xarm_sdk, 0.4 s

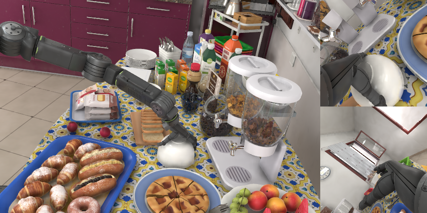R 486 -58 1085, 32 93 16, 94 -33 4, 81, tips 13 -10 103, 18 89 104, 3 90 105, -11 90 102, -24 88 86. L 551 615 777, -8 -15 -99, -46 -87 17, 81, tips 13 32 89, 18 -110 89, 3 -112 90, -10 -111 88, -26 -105 71. Camera 1300 -162 1548, -65 58 -48, 63 77 9
right.set_servo_cartesian([485.7, -57.6, 1085.4, 15.9, -80.6, -124.9])
right.set_gripper_position(850)
right.move_thumb(12.5, -10.3, 103.3)
right.move_index(17.8, 89.0, 104.3)
right.move_middle(3.3, 89.6, 105.3)
right.move_ring(-10.6, 89.9, 102.2)
right.move_little(-23.6, 87.8, 85.8)
left.set_servo_cartesian([551.2, 614.9, 777.4, 170.4, -0.1, -28.0])
left.set_gripper_position(850)
left.move_thumb(13.1, 31.6, 88.6)
left.move_index(18.0, -110.5, 89.2)
left.move_middle(3.1, -112.2, 90.0)
left.move_ring(-10.3, -110.8, 87.6)
left.move_little(-25.6, -104.6, 70.5)

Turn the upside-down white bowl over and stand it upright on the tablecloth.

right.set_servo_cartesian([486.1, -57.4, 1085.3, 16.0, -80.6, -125.0])
left.set_servo_cartesian([546.7, 604.3, 780.3, 182.6, 0.1, -28.9])
left.move_thumb(10.8, 30.6, 89.1)
left.move_index(17.1, -106.9, 91.6)
left.move_middle(4.3, -102.6, 94.5)
left.move_ring(-9.8, -109.7, 88.2)
left.move_little(-25.7, -104.7, 70.1)
